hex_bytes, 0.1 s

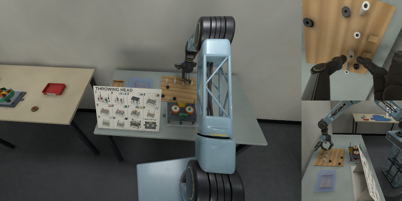R 277 808 868, 0 100 0, -7 0 100, 28, tips 0 -27 176, 30 122 159, 0 25 178, -30 122 159. Base. Camera 1714, 0 79 62, 100 0 0

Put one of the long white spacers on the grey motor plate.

7FA804865800800800CFC800800800800800800800800800800800800800800800
